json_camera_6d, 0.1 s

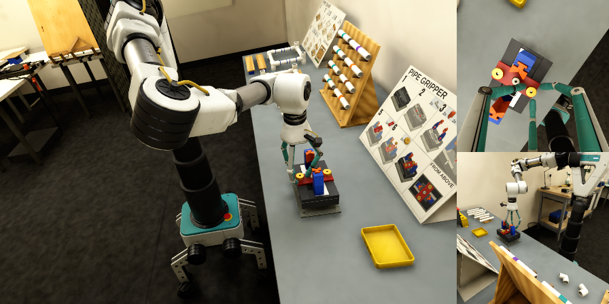R 215 72 914, 19 78 60, -98 16 10, 36, tips 0 -24 200, 21 12 199, -21 12 199. Base. Camera 740, -19 -78 -59
{"arm": {"position": [0.215, 0.072, 0.914], "rotation": [0.021, 0.607, -0.794, -0.982, 0.161, 0.098], "gripper": 0.036, "thumb": [0.000, -0.024, 0.200], "index": [0.021, 0.012, 0.199], "middle": [-0.021, 0.012, 0.199]}, "base": [0.000, 0.000, 0.000]}

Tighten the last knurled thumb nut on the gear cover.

{"arm": {"position": [0.213, 0.065, 0.924], "rotation": [0.021, 0.607, -0.794, -0.982, 0.161, 0.098], "gripper": 0.036, "thumb": [0.000, -0.024, 0.200], "index": [0.020, 0.012, 0.199], "middle": [-0.021, 0.012, 0.199]}, "base": [0.000, 0.000, 0.000]}
